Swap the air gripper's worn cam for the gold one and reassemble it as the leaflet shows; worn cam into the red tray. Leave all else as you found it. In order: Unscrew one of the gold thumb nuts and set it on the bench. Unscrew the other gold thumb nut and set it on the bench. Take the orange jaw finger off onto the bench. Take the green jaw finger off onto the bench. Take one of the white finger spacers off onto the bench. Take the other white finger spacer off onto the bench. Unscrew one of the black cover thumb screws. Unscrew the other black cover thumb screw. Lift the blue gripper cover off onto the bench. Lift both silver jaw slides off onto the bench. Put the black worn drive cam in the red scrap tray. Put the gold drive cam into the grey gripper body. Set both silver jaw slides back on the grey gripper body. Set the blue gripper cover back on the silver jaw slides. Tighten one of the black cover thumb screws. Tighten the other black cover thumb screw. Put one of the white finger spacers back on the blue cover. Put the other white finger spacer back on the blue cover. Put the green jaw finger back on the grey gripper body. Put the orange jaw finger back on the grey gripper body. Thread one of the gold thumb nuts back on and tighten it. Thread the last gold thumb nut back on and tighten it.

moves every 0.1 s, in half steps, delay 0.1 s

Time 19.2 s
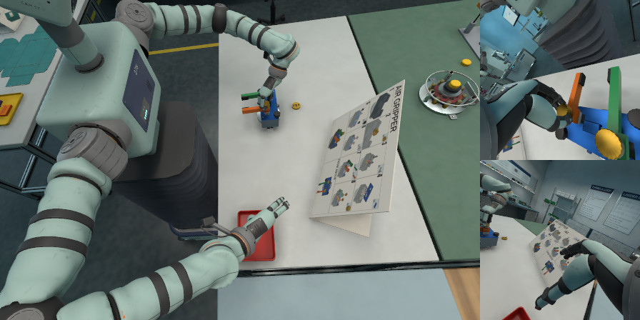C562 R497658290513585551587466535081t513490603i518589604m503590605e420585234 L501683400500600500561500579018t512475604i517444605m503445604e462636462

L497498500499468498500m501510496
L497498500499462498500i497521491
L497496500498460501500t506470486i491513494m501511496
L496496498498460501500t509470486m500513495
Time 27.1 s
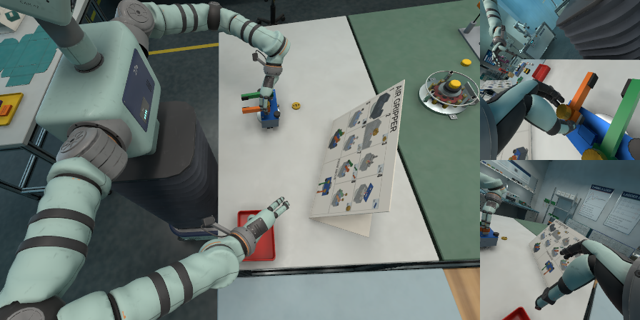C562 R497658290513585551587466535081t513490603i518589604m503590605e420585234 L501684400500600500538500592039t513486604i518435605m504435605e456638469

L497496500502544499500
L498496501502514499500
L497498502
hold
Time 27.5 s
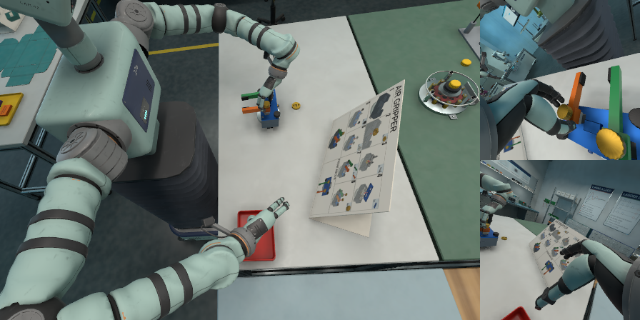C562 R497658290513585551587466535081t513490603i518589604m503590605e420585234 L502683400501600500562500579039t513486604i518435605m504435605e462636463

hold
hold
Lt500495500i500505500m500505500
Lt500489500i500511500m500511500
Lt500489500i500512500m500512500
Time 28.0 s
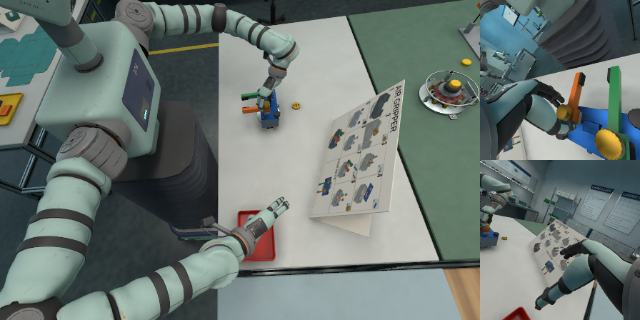C562 R497658290513585551587466535081t513490603i518589604m503590605e420585234 L501684400501600500562500579037t513485604i518436605m504436605e462636463

Lt500497500i500502500m500501500
Lt501487496i500507497m500502498
Lt502477492i499514495m500506497
Lt502476491i499516494m500508497
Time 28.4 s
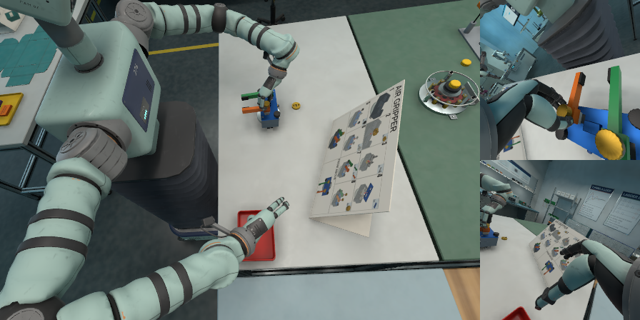C562 R497658290513585551587466535081t513490603i518589604m503590605e420585234 L501683400501600500561500579021t513477604i518444605m504444605e462636463

Lt502480493i499514495m500506498
L498496501500492500500t503479492i499515495m500508498
L498496501500476500500
L497496500500464500500
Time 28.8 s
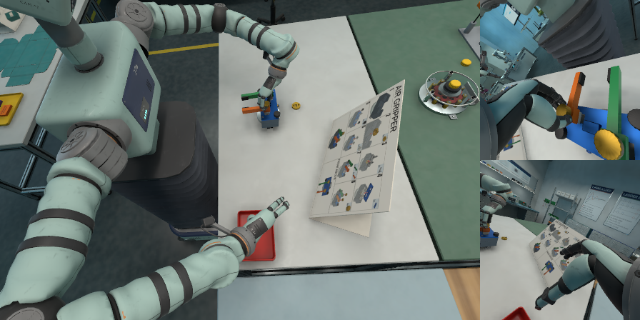C562 R497658290513585551587466535081t513490603i518589604m503590605e420585234 L501684400500600500559500580018t512476604i518445605m503445605e462636463

L498496501500460500500t504475490i499517494m501508497
L500496500500460500500t507471488i499518493m501510496
L500496500500460500500t509468485i499519492m501511495
L500496500500460500500t511468485
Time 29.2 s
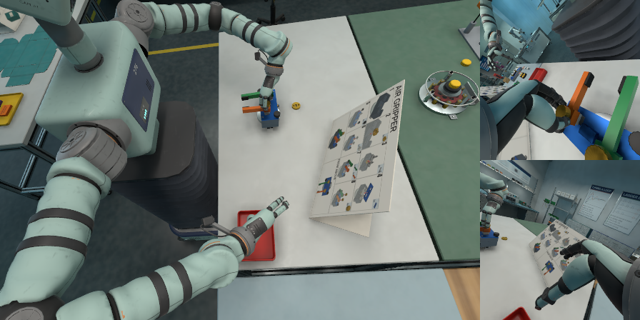C562 R497658291513585551587466535081t513490603i518589604m503590605e420585234 L501684400500600501534499594018t507476604i518447604m504444605e457637468

L502496499499460498500i499517493m500512495
L502496499499460498500m500513494
L503496500500460500500
L503496500500460500500t513469485m500514494
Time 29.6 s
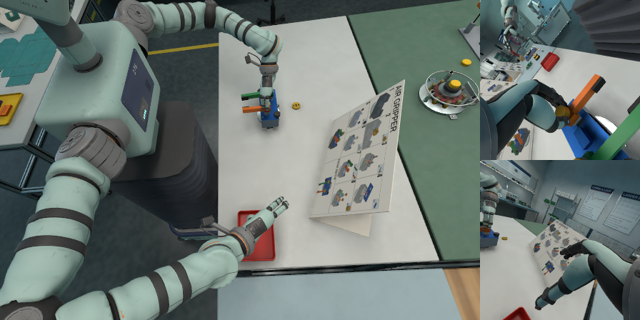C562 R497658291513585551587466535081t513490603i518589604m503590605e421585234 L501684400500600500505500600017t507475603i518448604m504443605e452638473

L503496500500460500500
L503496500499468498500
L504496502499484498500t516469485
hold
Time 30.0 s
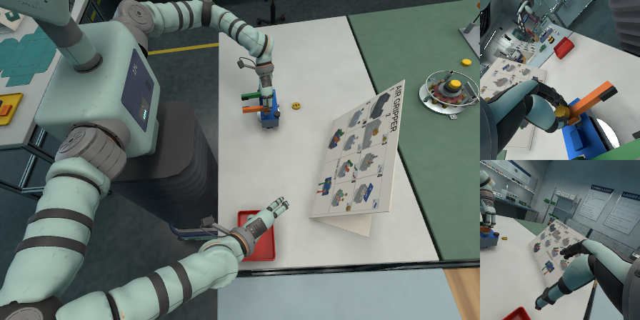C562 R497658290513585551587466535081t513490603i518589604m503590605e421585234 L501683400500600500478500598016t506475603i519449604m504443605e449638476

hold
Lt507471486i498519492m500512495
Lt500478491i499516494m500507497
Lt496482493i500515495m500505498
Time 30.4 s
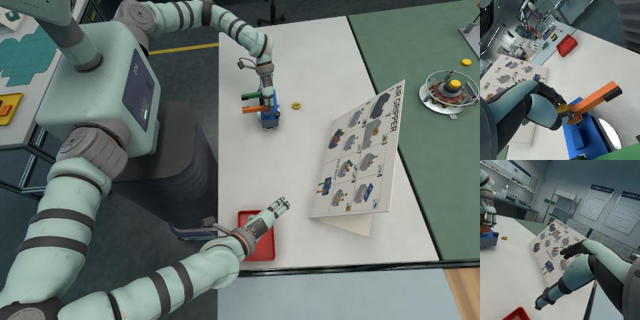C562 R497658290513585551587466535081t513490603i518589604m503590605e420585234 L502684400500600500476500597014t522474603i517446605m503447604e449638476

L494496502t495482493m501504498
L494496502t494482493
hold
hold
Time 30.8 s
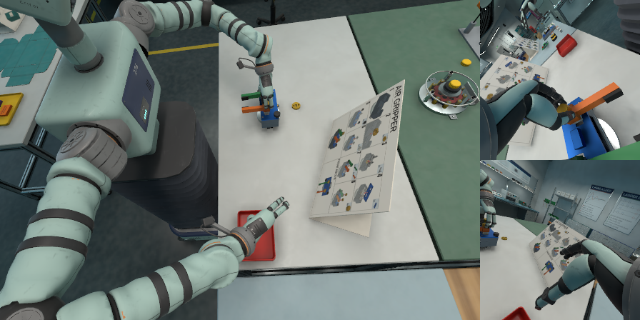C562 R497658290513585551587466535081t513490603i518589604m503590605e420585234 L501683400500600500476500597015t520474603i518446605m503447604e449638477

Lt496481493m501506497
Lt497485495i499511496m501505498
Lt499495499i499504499m500502500
Lt501500500i500499500m499500500
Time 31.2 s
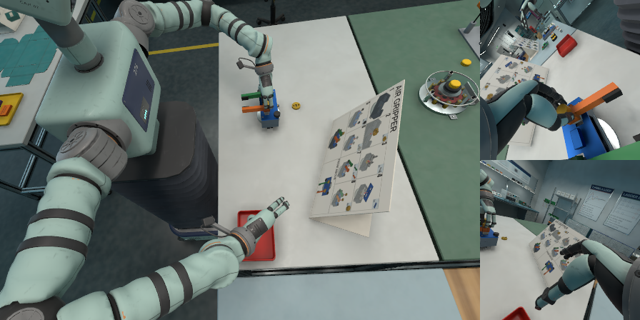C562 R497658290513585551587466535081t513490603i518589604m503590605e420585234 L501683400500600500476500597016t518475604i519446605m503446604e449638477

Lt501501500i500499500m500499500
Li500498500m500498500
Lt500501500i500498500m500498500
Lt499506500i500494500m500494500
Lt497511500i500491500m500491500
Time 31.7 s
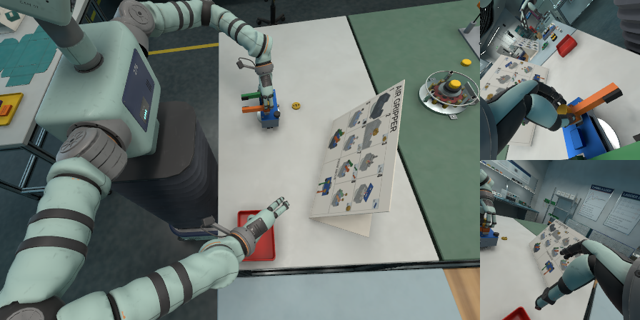C562 R497658290513585551587466535081t513490603i518589604m503590605e420585234 L501683400500600500476500597021t519477604i519443605m503443605e449637477

Lt496509500i499493500
Lt496505500m501496500
hold
Lt498501500
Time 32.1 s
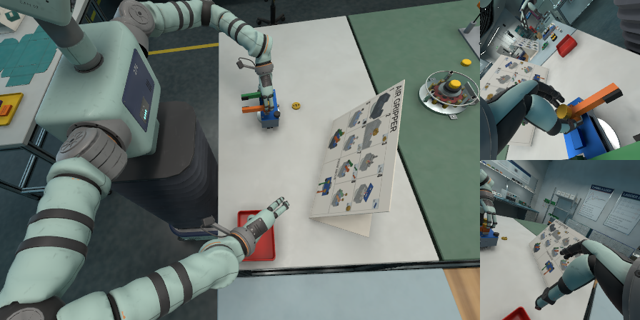C562 R497658290513585551587466535081t513490603i518589604m503590605e420585234 L501683400500600500476500597039t515487604i518435605m503435605e449637477

L497496500
L502494489
L503492480
L495494479
L487496482
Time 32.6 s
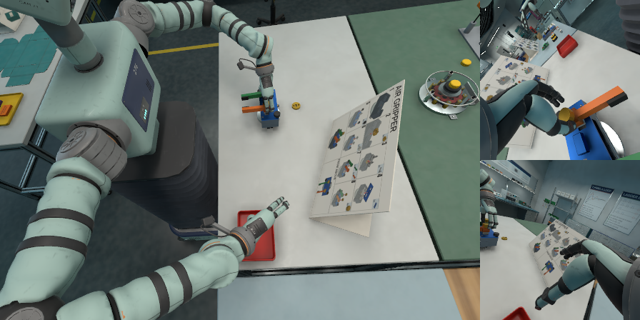C562 R497658290513585551587466535081t513490603i518589604m503590605e420585234 L502683398500600500476500597041t513488604i518435605m504435605e450638475

L485496479t500497500e503512490
L493496476
L501496474t500494500
L511498477t500494500
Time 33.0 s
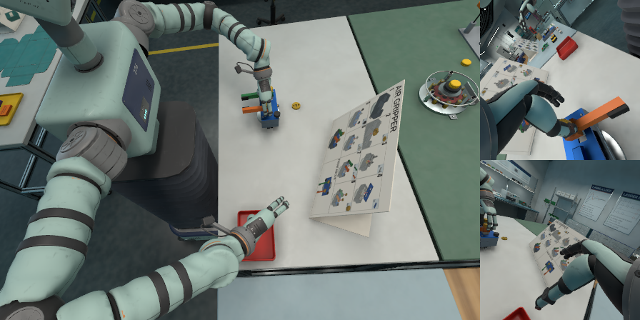C562 R497658291513585551587466535081t513490603i518589604m503590605e420585234 L500683393500600500476500597043t513490604i518435605m504435605e451639473

L520498486
L524498495t497496500
L522498507t495498500
L520498518t494500500
